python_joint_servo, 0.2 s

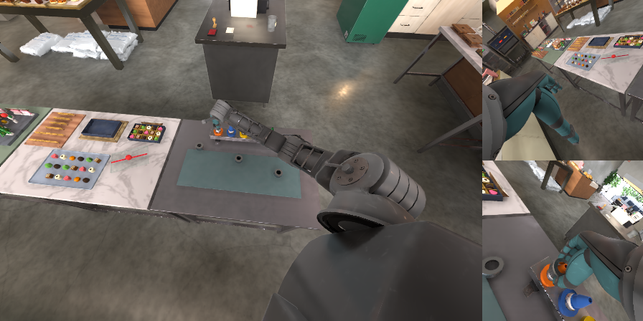R joints 23 33 -8 73 10 -65 40, 618 -510 113, 0 0 -100, 78 -63 0, 38, tips 15 19 124, 24 72 125, 7 73 125, -11 42 56. L joints 50 50 -26 114 51 -98 35, 553 293 437, 0 0 -100, -100 0 0, 96, tips 15 12 123, 21 -106 124, 4 -106 125, -13 -107 122. Torso joints 497. Base. Head -60 62. Camera 192 -56 819, 24 -41 -88, -86 -50 0
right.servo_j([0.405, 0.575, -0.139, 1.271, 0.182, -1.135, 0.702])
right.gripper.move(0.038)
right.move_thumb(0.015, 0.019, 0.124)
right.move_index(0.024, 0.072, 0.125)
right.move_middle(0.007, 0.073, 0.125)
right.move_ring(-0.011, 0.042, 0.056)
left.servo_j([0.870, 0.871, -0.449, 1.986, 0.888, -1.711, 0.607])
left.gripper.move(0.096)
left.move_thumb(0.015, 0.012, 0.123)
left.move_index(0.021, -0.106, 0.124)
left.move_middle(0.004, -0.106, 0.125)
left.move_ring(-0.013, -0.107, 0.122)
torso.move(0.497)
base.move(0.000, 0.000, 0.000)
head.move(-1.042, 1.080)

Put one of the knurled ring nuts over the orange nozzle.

right.servo_j([0.405, 0.566, -0.143, 1.241, 0.173, -1.105, 0.705])
right.gripper.move(0.024)
right.move_thumb(0.017, 0.042, 0.119)
right.move_index(0.023, 0.061, 0.123)
right.move_middle(0.006, 0.062, 0.122)
head.move(-1.041, 1.080)
